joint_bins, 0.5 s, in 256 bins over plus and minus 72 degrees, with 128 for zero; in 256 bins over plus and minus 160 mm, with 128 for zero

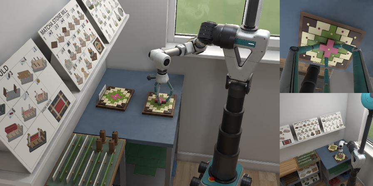R joints -53 18 55 132 -129 99 -25, 85 -447 924, 0 0 -100, -100 -4 0, 55, tips 0 -34 199, 30 17 200, -29 17 200. Torso joints 522. Base. Camera 1788 285 2198, -74 -39 -55, -46 89 0

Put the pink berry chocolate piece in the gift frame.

129 129 127 128 128 128 129 59 128 128 128 128 128 128 128 128 128 128 128 128 128
